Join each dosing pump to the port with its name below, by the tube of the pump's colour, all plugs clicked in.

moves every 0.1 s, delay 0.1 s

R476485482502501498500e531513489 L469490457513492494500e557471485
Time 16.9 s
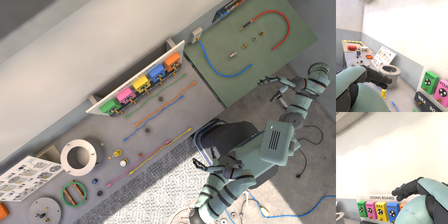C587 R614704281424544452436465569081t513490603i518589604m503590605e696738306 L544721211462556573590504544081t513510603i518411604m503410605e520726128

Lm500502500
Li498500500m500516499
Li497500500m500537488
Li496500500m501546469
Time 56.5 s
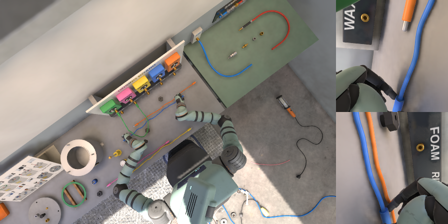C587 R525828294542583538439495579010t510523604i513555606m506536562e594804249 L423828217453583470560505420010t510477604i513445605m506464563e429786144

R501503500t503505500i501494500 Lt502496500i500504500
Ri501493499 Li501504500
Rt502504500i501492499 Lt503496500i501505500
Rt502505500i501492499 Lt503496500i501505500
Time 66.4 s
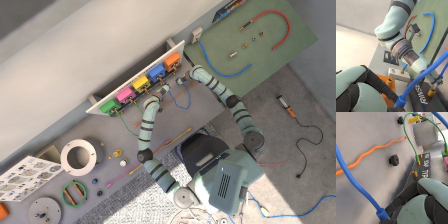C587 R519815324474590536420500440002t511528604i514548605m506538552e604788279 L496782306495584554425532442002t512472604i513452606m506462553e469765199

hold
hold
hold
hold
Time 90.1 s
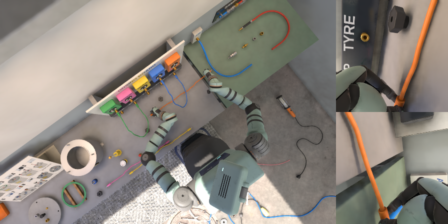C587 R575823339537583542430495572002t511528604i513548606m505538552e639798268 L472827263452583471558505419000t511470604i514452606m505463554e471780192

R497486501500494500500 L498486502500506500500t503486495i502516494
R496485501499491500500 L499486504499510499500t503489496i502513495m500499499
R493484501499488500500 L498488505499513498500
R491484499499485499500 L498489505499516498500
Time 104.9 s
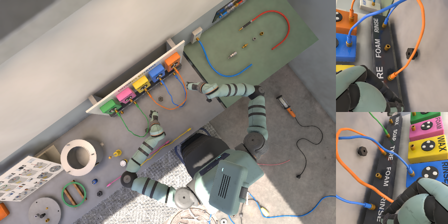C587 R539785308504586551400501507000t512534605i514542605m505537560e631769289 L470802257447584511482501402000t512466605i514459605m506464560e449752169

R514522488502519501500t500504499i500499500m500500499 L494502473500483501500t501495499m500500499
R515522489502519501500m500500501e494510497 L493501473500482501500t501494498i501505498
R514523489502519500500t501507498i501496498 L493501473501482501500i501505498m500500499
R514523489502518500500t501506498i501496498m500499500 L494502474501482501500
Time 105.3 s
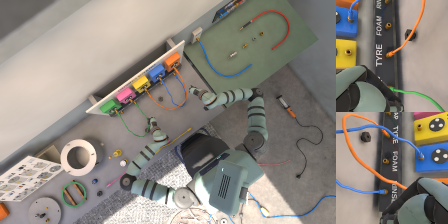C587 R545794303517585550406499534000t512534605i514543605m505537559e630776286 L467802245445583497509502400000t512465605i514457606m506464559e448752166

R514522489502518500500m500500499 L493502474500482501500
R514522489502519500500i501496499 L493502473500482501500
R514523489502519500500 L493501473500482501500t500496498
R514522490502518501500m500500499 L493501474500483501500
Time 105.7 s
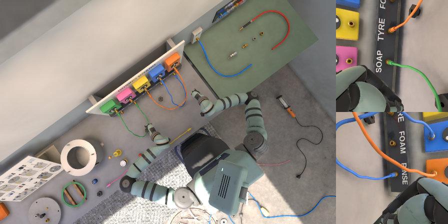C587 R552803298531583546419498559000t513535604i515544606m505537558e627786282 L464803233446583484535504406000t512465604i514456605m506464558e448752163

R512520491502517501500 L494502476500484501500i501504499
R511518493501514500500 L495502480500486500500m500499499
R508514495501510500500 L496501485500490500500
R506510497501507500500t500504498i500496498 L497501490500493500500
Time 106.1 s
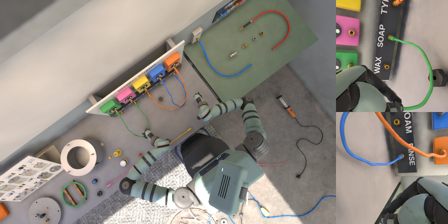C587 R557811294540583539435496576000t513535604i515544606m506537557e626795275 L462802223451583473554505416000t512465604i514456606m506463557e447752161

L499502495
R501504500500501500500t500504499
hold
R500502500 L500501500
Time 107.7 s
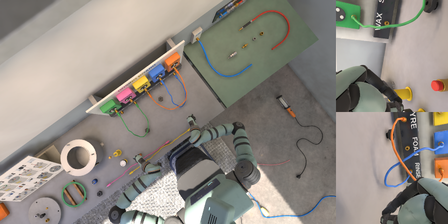C587 R543812250542582538438495579000t512535604i515544605m506537557e610796231 L446803179452583471558505419000t513465604i515456606m506463557e432752119

B472541500
B477534500
B484525500
B491514500
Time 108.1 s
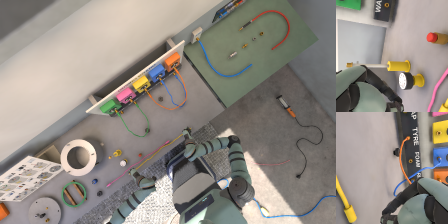C587 R536812232542582538438495579000t512535604i515544605m506537557e604796214 L439802161452583471558505418000t513465604i515456606m506463557e426752102

hold
hold
hold
hold
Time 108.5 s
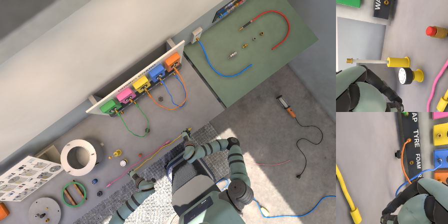C587 R536813233542583538438495579000t512535604i515544605m506537557e604796213 L440803161452583470558504418000t513465604i515456606m506463557e426752101

hold
hold
hold
hold
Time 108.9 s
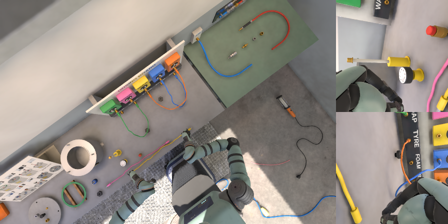C587 R536812232542583538438495579000t512535604i515544605m506537557e604796213 L439803160452583471558505419000t513465604i515456606m506463557e426752100

R501504502 L501505500
R501506501t500501499i500498499m500500501 L501510499t500499499i500501499m500500501
R500508501t500493500i499506501m500500503 L500518499t500506500i499494501m500501503
R499509501i499507501m500500505 L499523500i500494501m500500505
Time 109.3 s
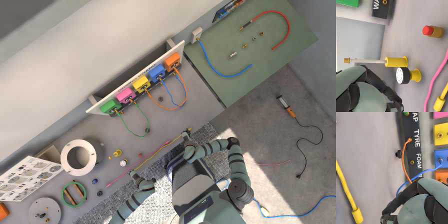C587 R536814232542583538438495579000t512533603i515545605m506537558e604796213 L440807160452583471558505419000t512466604i515455606m506463558e426754100

R499510502t500488501i498512501 L499525500t500511500i498489500
R499511502t500489501i498511500 L499525501501499500500t500512500i498489499
R500509502500500501500 L499520500t500509500
R500506501t500497500i499503499 L500513500t500504500i499496500
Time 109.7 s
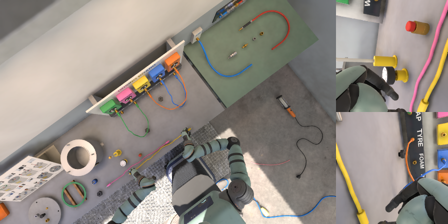C587 R536817233541583538438495579013t512521604i513558606m506537562e604795214 L439816161452583471559505419013t512479604i513443605m506463562e427761101

hold
R501503500
L500501499
Li500501500
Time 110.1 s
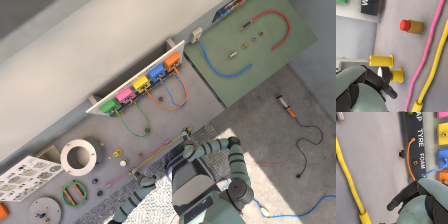C587 R536818233541583538438494578014t512521604i513558605m506537562e605795214 L439818160452583471558505419015t512480604i513442606m506463562e427761101

Lt500499501
R500501500
R501503501 L498504499
R502508502500501500500 L496508498t500499500
R504513503 L494512496
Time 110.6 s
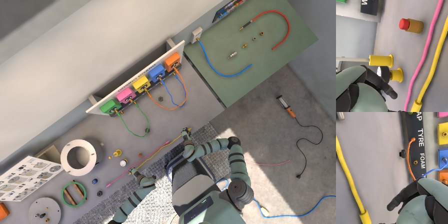C587 R536819233541583538439495579014t512521604i513558605m506537562e605795214 L438819160452583471559505419014t513479605i513442606m506463562e427762100

R505517504500502500500t501501500 L492516495
R504517503e502496503 L492518496
R503516502t500501500 L496516498
R502513501 L499513499
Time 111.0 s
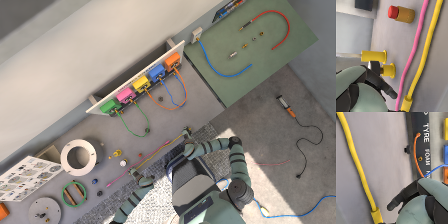C587 R538826235542583537440495580013t513521604i513558605m506537562e607794214 L435826159452583471559505419013t513478605i513442606m506463562e428764098

R501510500 L500510499
R500507500 L499506500
hold
Lt502500500
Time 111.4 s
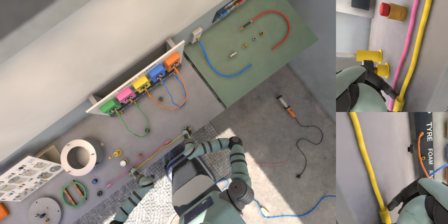C587 R538828235542583537440495580013t511522604i513558605m506537562e607794214 L435828159452583471558505419013t511478604i513442606m506463562e428765099

Rt502499501 Lt503501500
Rt502503501i500497501 Lt502495500i500506500
Ri500497500 L500503499t502495500
Rt502505500i500495500 Li500507499
Rt502506500i500494500 Lt503495500i501507499
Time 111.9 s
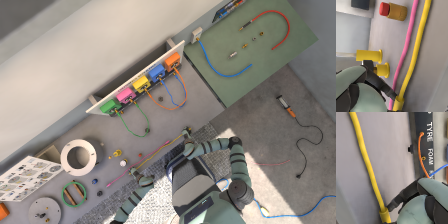C587 R538828234542583537440495580010t510524605i513555606m506537562e607794214 L435828158452583471558505419008t510476604i513448606m506463562e428765098

Rt502506500 Li501506500
Rt503506500i501495500 Lt503495500i501505500
Rt503506500i501493500 Lt502499500i500503500
Rt503502500i501493500 Lt503490497i502510496m500501499
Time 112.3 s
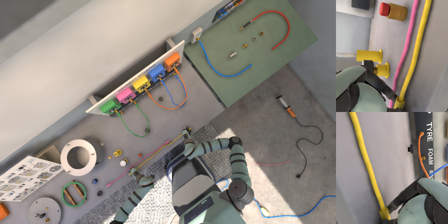C587 R538828235542583537440495580003t510528605i513551607m506537562e607794214 L435828159452583471558505419004t511474605i513451606m506463562e428765098

Rt502507498i501492497 Lt504481493i504518491m500500497
Rt504516494i503484493m500500498 Lt504476490i505523488
Rt505525489i505476487m500500497 Lm500500497
Rt504525489i505474487 Lm500500497
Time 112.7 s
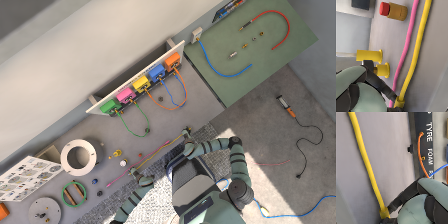C587 R538828235542583537440494580000t511530604i513550606m506537561e607794214 L435828159452583471558505419001t511472604i513453605m506463559e428765098

Rm500500497 Li505523489
Ri505475488 Lm500500497
Rt505523490m500500497
hold
Lm500500498
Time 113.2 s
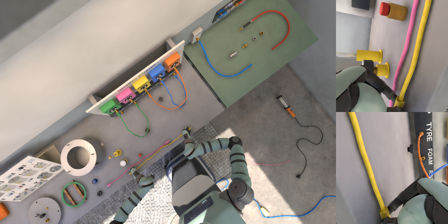C587 R538828235542583537440494580000t510531604i513549606m506537556e607794214 L435828159452583471558506419001t511471604i513453605m506463555e428765098

R501501500m500500498 L500501499
R501497500 L500497499
R500489500499499500500t504520492i504478490m500500498 L500490500500501500500
R499480501500497500500t503513495i503485494m500500498 L499483501500503500500t504484494i503517492m500499499e494477498
R497473502500494500500t503511496i502487495e498489510 L499479503499506500500t503490497i502511496
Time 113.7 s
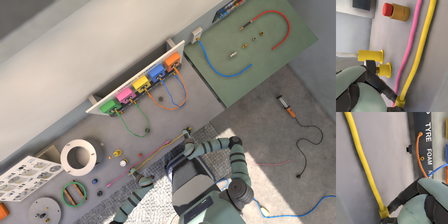C587 R538824235541583537439495579000t511530604i514549606m506537554e607793215 L435825159452583471557505418001t511471604i514453605m506463554e427762098

R495469503499490499500m500501498e498481515 L498479505498510500500
R493469503499486499500 L498481507498514499500
R492472502499483500500i501488496 L498485508497517499500
R491475502498482500500 L499488508497518499500
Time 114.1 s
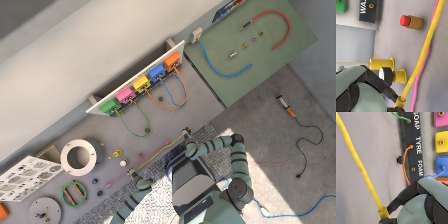C587 R535810236535583543426496567002t511529605i513549606m506538552e609785221 L434815162448583478542502409003t511472604i514452605m506462553e425754094

R492479501498482499500 L500491507497518499500
R493481501498481499500 L501492506497519499500
R492482500498481500500i502488495 L501492506497519499500
R491484499499481500500t501512496 L502493507497519499500
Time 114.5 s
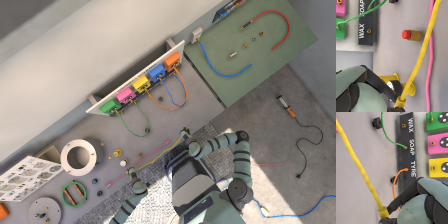C587 R531800237523584549410499543002t512529604i513549606m506538552e613775225 L434811165444582489515497401003t511472604i514452605m506462553e424747089

R491485498499481500500 L504494508497518499500
R490487497498482500500i502488496 L505495508497518499500
R489488496498482500500t502515495i503486495 L506496508497519499500
R488488495498481500500t502512496i502488496 L506496508497519499500
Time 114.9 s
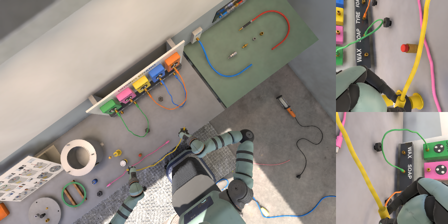C587 R525793236509585552401500516002t511529604i513549606m506538552e616769227 L436808169444583501487492401003t511472604i514452605m506462553e424743086

R488489495498481500500 L506497508497519498500e501478498
R489489495498481500500t502513496i501487495 L507497508497518498500
R489490494498481500500t502512496 L508497509497518499500t502488496i502512495
R488491492499481500500 L509498509497519499500t502489497i502511496
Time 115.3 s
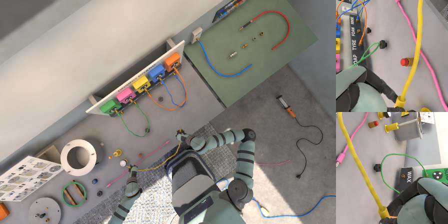C587 R519788233494587550401501487002t511529604i513549606m506538552e616765228 L439806173448584512460488409003t511472604i514452605m506462553e424738087

R487492491499481500500i502488496 L511500508497519499500
R487493490498481499500 L512500508497518499500
R487493489498481499500 L513501508497519499500
R488493490498482500500 L512502508497518499500
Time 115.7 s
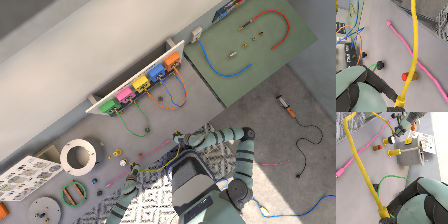C587 R513784229481588544409501459002t511529604i513549606m506538552e612763230 L444805178454586522436485425003t512473604i514452605m506462553e425734091

R489494491499484500500 L512501508497516499500
R491496492499487500500 L510501506498513500500
R494497494499490500500 L507501504499510500500
R497499496 L505501502499506500500
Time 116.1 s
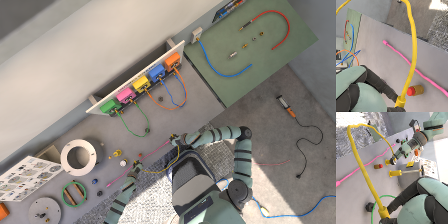C587 R508781225472589537420500440002t511529604i513549606m506538552e607763231 L448805181460587529420483442003t512473604i514452605m506462553e425732096

R499500498500498500500
hold
hold
hold
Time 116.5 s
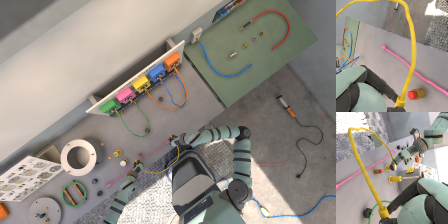C587 R507780225471589536422500437002t511529604i513549606m506538552e607763231 L449805182462588530418483445003t512473604i514452605m506462553e425732096

Rt500512496i502487495
hold
R501502500 L502502499e501489498
L502502498
hold
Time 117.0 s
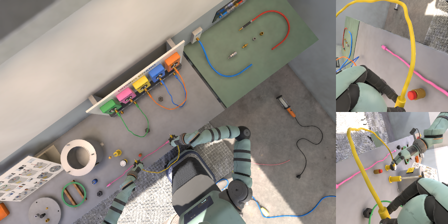C587 R507781225471589536422500437002t510529604i513549606m506538552e607763231 L449805181462588530418483445003t512473604i514452605m506462553e425731097

hold
hold
B503499500
B513496500
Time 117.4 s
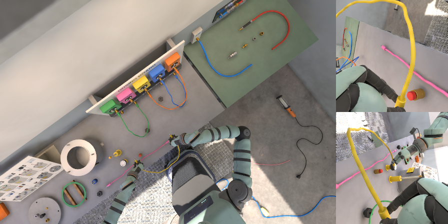C587 R507780225471589536422500437002t510529604i513549606m506538552e607763232 L449805181462587530418483445003t512473604i514452605m506462553e425731097

B527493500
B540490499
B548488499
L499504505 B550487499
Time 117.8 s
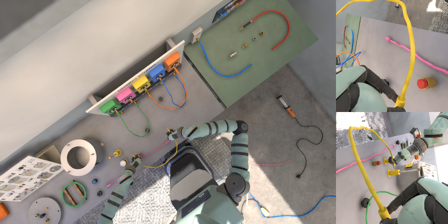C587 R500781244471589536422500438002t510529604i513549606m506538552e600763246 L441806200462588529418483445003t512473604i514452605m506462553e419731113

B548487499
B542488500
B532491500
B518495500
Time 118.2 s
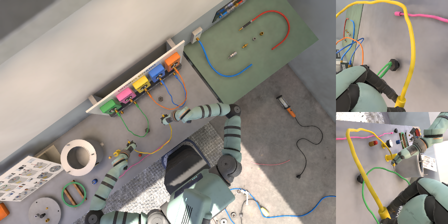C587 R494781259471589536422500438002t510529604i513549606m506538552e594763264 L436806216462588529418483445003t512473604i514452605m506462553e412731130

Rt502512497
hold
hold
hold
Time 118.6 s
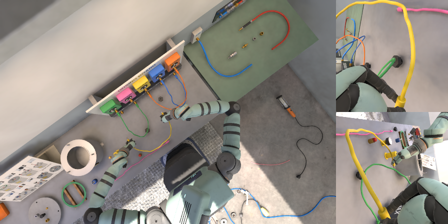C587 R494780259471589536422500438002t510529605i513549606m506538552e594763266 L436805215462587530418483445003t512473604i514452605m506462553e411731131

hold
hold
hold
hold
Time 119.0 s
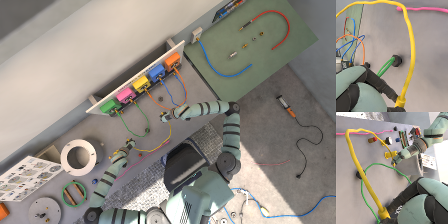C587 R494781260471589536422500438002t510529605i513549606m506538552e593763266 L435805217462588529418483445003t512473604i514452605m506462553e411731132

hold
hold
L502502499
L502502500
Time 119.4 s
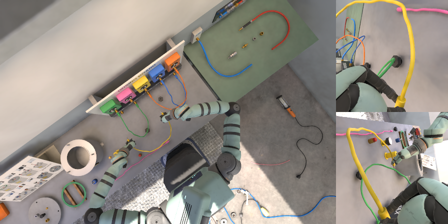C587 R494781260471589536422500438002t510529605i513549606m506538552e593763266 L436805216462588530418483445003t512473604i514452605m506462553e411731132

R501501499
hold
hold
hold
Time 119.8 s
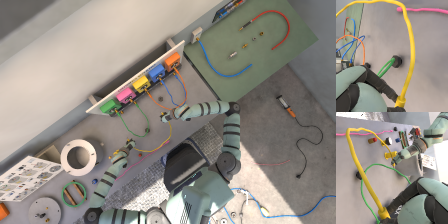C587 R494780260471589536422500438002t510529605i513549606m506538552e593763266 L436805216462588530418483445003t512473604i514452605m506462553e411731132

Rt503513496i502488496
hold
R500501500
R497501504 L499502503
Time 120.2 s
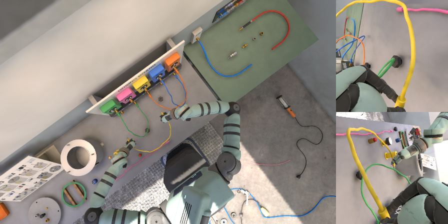C587 R494780260471589536422500438002t511529605i513549606m506538552e593763266 L435805216462588530418483445003t512473604i514452605m506462553e411731132

R494501509500501500500 L495502509501500501500
R488502517501503500500 L490504517502499502500
R482502524501505501500 L485505525502499503500
R478502529501505501500t502513495i502487495 L482506530502499504500t502488496i501512495
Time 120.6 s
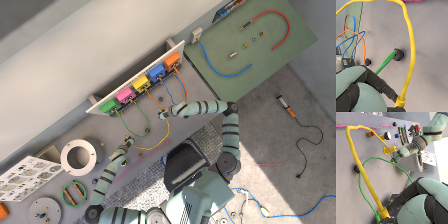C587 R489781267472589538419500441002t511529605i513549606m506538552e588763266 L431806224459586531419482444003t512473604i514452605m506462553e412733137

R477502532501505501500t502516494i503484494 L481506532503499504500t502485495i501514494
R478502530501505501500t502518493i503482493 L483507532504499503500t503483494i503517493
R481501526501504501500t503520492i504480491 L488508531504499502500t503480492i504519491
R485501521t504522491i504478490 L494510528504499499500t503478491i504521490
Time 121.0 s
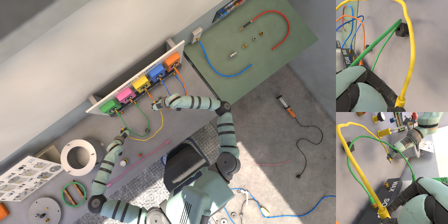C587 R479781281475588540416500446001t510530604i513549606m506538552e578763267 L423809238456583534420481442002t512472604i513453605m506462553e414739147

R488501517501502500500t505524489i505476488 L500512526505499496500t504476490i505523488
R490502513501501500500 L504512525505500496500
R492502510t503519492i503481491 L506511522505500496500
R494503507t502512496i502487495 L507509519504500496500
